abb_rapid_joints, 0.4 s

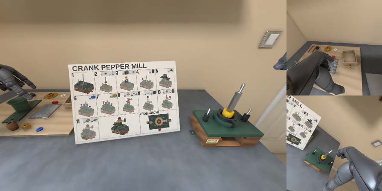R joints 157 62 -82 99 -78 111 -140, 400 -323 305, 0 0 -100, 100 0 0, 96, tips 15 -12 123, 21 106 124, 4 106 125, -13 107 122, -28 104 102. L joints 132 73 -83 96 80 -85 66, 554 416 184, 23 -33 -91, -81 -59 1, 59, tips 15 4 124, 15 -97 125, 6 -44 74, -10 -40 66, -21 -39 60. Torso joints 134. Base. Head 0 17. Camera 214 0 368, 86 0 -52, 0 -100 0
T_ROB_R: MoveAbsJ [157.4,62.2,-82.1,99.4,-78.0,110.7,-140.2], vmax, fine, tool0;
T_ROB_R: g_MoveTo 96.0;
T_ROB_R: Set_thumb [15.0,-12.1,123.1];
T_ROB_R: Set_index [21.1,105.7,124.2];
T_ROB_R: Set_middle [4.0,106.3,125.3];
T_ROB_R: Set_ring [-12.5,106.7,121.6];
T_ROB_R: Set_little [-28.1,104.4,102.2];
T_ROB_L: MoveAbsJ [131.9,72.8,-83.1,96.0,80.3,-85.2,65.9], vmax, fine, tool0;
T_ROB_L: g_MoveTo 58.8;
T_ROB_L: Set_thumb [15.0,3.6,124.2];
T_ROB_L: Set_index [15.0,-96.6,125.4];
T_ROB_L: Set_middle [6.3,-43.8,73.9];
T_ROB_L: Set_ring [-10.0,-40.2,65.9];
T_ROB_L: Set_little [-21.4,-39.3,59.7];
Set_torso [133.7];
Set_base [0.0,0.0,0.0];
Set_head [-0.1,17.0];

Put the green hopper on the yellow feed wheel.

T_ROB_R: MoveAbsJ [157.5,62.2,-82.0,99.3,-78.0,110.7,-140.2], vmax, fine, tool0;
T_ROB_R: Set_thumb [14.9,-12.0,123.1];
T_ROB_L: MoveAbsJ [128.5,72.1,-87.0,81.5,74.4,-78.2,62.2], vmax, fine, tool0;
T_ROB_L: g_MoveTo 59.3;
T_ROB_L: Set_thumb [14.7,3.2,123.9];
T_ROB_L: Set_index [15.0,-97.1,125.8];
T_ROB_L: Set_middle [6.3,-43.5,73.5];
T_ROB_L: Set_little [-21.2,-39.3,59.8];
Set_base [0.0,-0.1,0.0];
Set_head [0.0,17.2];
